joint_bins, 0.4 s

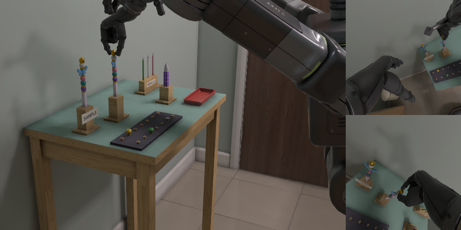R joints 123 30 -111 75 -97 66 -123, 666 -195 214, 0 0 -100, 99 -17 0, 6, tips 16 32 125, 15 63 125, 7 44 74, -10 40 66, -22 41 59. L joints 131 24 -82 90 87 -96 66, 501 54 377, 0 0 -100, -100 0 0, 96, tips 15 12 123, 21 -106 124, 4 -106 125, -13 -107 122, -28 -104 102. Torso joints 206. Camera 155 1012 507, 24 -90 -36, -96 -26 1

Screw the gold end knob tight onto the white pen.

128 128 128 128 128 128 128 5 117 133 128 139 124 128 128 128 128 128 128 128 128 128 128 128 128 128 128 128 128 128 255 128 128 128 128 128 128 128 128 128 128 128 128 128 128 128 128
